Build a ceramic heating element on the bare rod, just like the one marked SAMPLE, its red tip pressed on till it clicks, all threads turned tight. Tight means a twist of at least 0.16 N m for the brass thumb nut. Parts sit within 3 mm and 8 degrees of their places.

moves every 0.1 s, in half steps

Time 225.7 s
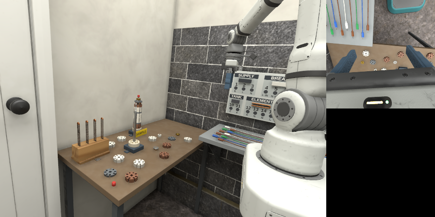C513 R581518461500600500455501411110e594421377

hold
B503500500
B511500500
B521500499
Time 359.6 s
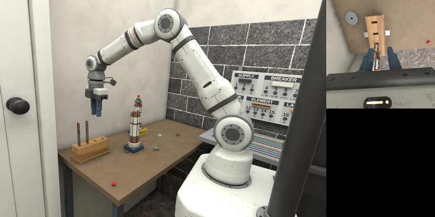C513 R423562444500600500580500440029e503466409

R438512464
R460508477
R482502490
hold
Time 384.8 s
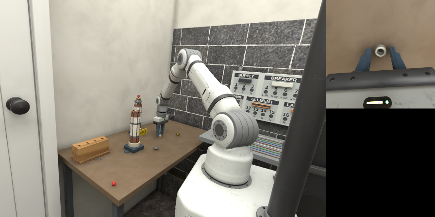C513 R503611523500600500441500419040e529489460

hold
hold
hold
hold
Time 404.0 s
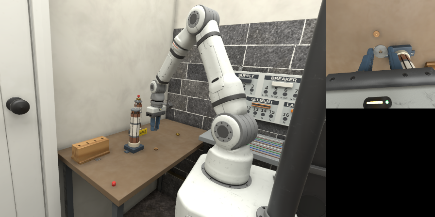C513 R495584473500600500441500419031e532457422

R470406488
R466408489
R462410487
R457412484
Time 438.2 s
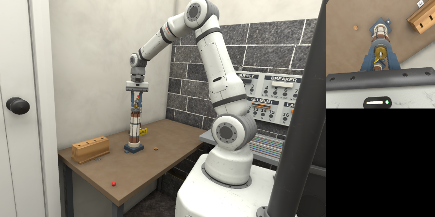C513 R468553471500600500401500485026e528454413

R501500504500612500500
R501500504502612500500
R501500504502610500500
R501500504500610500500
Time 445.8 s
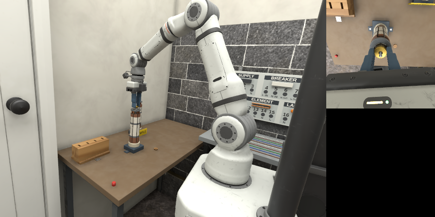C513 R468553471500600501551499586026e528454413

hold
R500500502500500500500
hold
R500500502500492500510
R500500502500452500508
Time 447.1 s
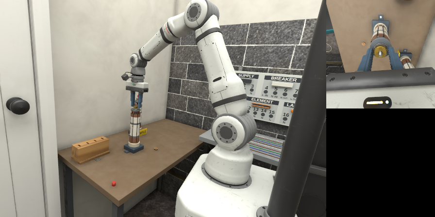C513 R468554471500600501409500541034e528454413

R500500500500390500500
R500500500500388500500
R500500500500388500500
R500498500500390500500
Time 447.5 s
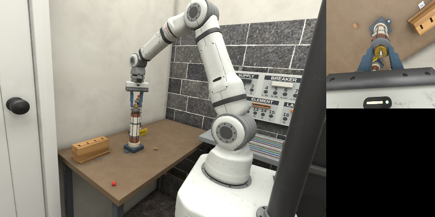C513 R468554471500600501409500460034e528454413

R500498500500390500500
R500500500500388500500
R500500500500388500500
R502500500500390500500
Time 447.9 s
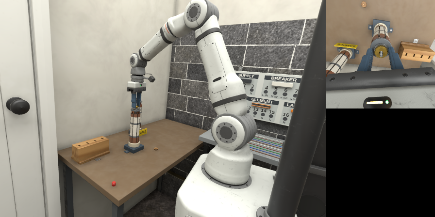C513 R468554471500600500469500405034e528454413

R502500500500390500500
R500500500500388500500
R500500500500388500500
R500500500502390500500
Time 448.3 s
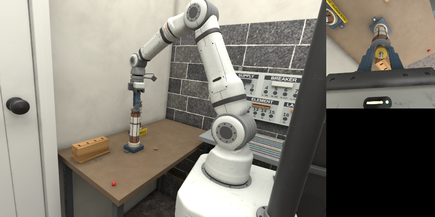C513 R468554471500600500549500413034e528454413

R500498500502390500500
R500498498500388500500
R500500500500388500500
R500500500500390500500
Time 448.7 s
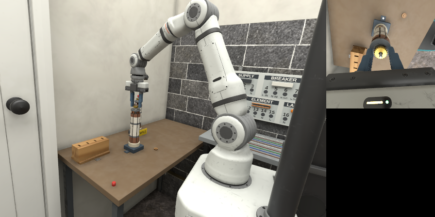C513 R468554471500600501598500478034e528454413

R500500500500390500500
R500500500500388500500
R500500500500396500500
R500500500500436502500
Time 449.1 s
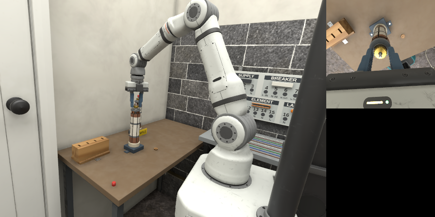C513 R468554471500600501585499552034e528454413

R500498500500478502500
hold
hold
R500500500498546500490
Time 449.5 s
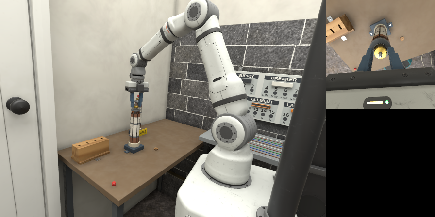C513 R468553471499600501585500552034e529454413

R502500500498592500500
R502500500500610498500
R500500500500612498500
R500500500500612500500
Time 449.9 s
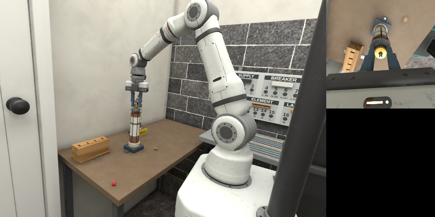C513 R468553471500600500596500473026e528454413

R500500500500610500500
R500500500500610500497
R500500500500612500500
R500500500500612500500
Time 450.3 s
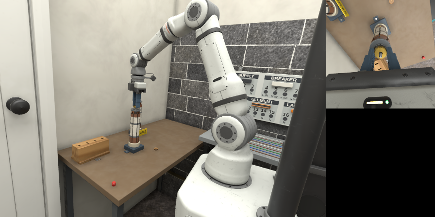C513 R468553471500600501545501411026e529454413

R498500500500612500500
R498500500500612500500
R498500502498610500500
R498500502498610500500
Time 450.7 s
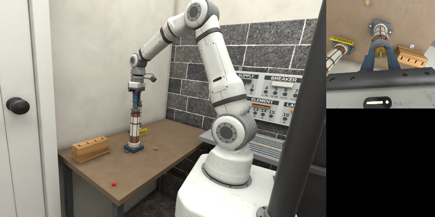C513 R468554471500600500464500407026e528454413

R498500502500612500500
R498500502500612500500
R499500504500612500500
R499500504500612500500
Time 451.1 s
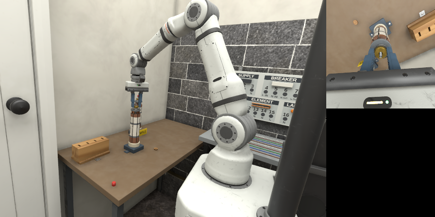C513 R468554471500600500407500464026e528454413

R501502504502610500500
R501502504502610500500
R501502504500612500500
R501502504500612500500
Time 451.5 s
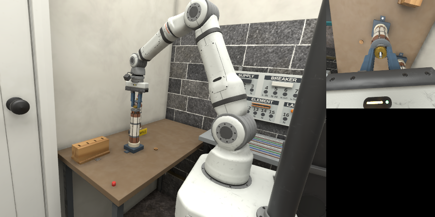C513 R468554471500600500411500545026e528454413

R501502504500612500500
R503502504500610500500
R503502504500610498500
R503502504500612498500
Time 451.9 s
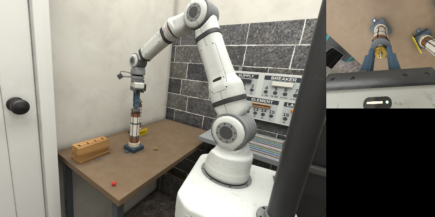C513 R468554471500600500473500596026e528454413

R502502502500612498500
R502502502500612500500
R502502502500604500500
R502502502500564498500
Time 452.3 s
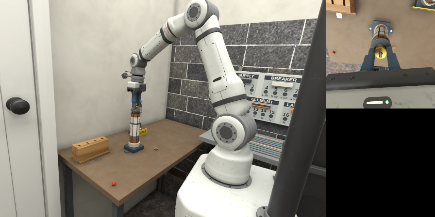C513 R468554471499600500548500588026e528454413

R502502502500522498500
hold
hold
R502500502500456500508
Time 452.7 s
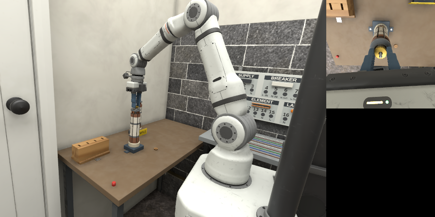C513 R468554471500600500549500587026e528454413

R502500502502412500500
R502500502502396500500
R502500500500394500500
R500500498500394500500
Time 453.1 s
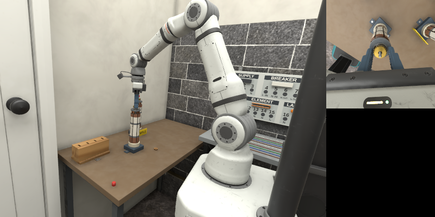C513 R468554471500600501474499597034e528454413

R500500500500396500500
R500500500500396500500
R500500500500394500500
R500500500500394500500
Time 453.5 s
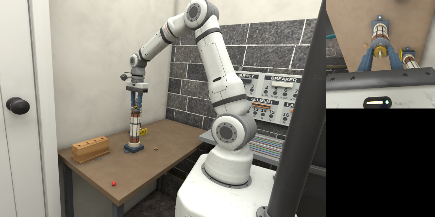C513 R468554471500600501413500549034e528454413

R500498500500396500500
R500498500500396500500
R500500500500396500500
R500500500500396500500
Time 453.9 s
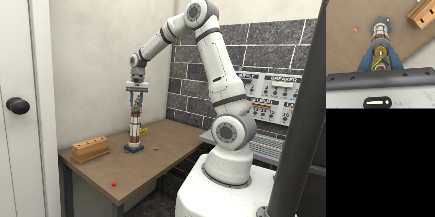C513 R468554471500600501403500474034e528454413

R500500500500396500500
R500498500500396500500
R502498500500396500500
R502500500500396500500
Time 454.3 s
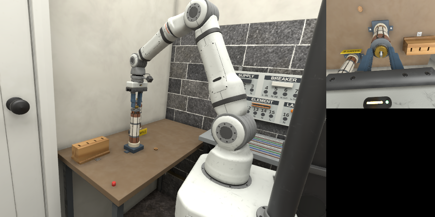C513 R468554471500600500450500413034e528454413

R500500500500394500500
R500500500500394500500
R500500500500396500500
R500500500500396500500
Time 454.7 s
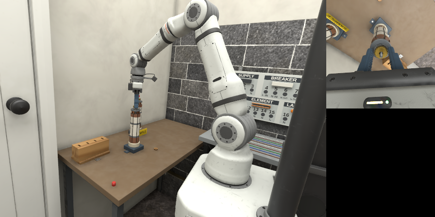C513 R468554471500600500526500404034e528454413

R500498500500402500500
R500498500500440502500
R500498500500478502500
hold
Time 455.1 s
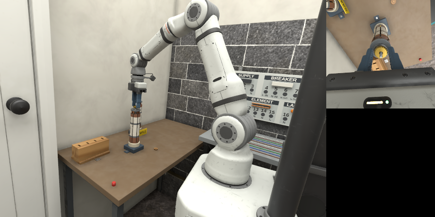C513 R468553471499600500560500420034e528454413

hold
R500500500500536500466
R500500500500570500500
R500500500500582498500
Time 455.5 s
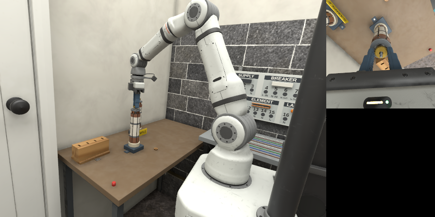C513 R468554471500600500531500405026e528454413

R500500500500582498500
R500500502500582500500
R500500502500582500500
R500500502500582500500
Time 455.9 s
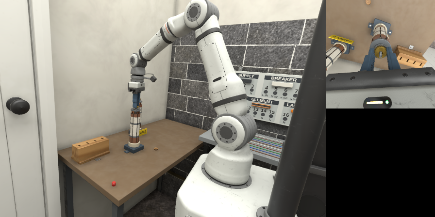C513 R468554471500600500470500405025e528454413

R500500502500582500500
R500500502500584500500
R500500502500584500500
R500500502500582500500
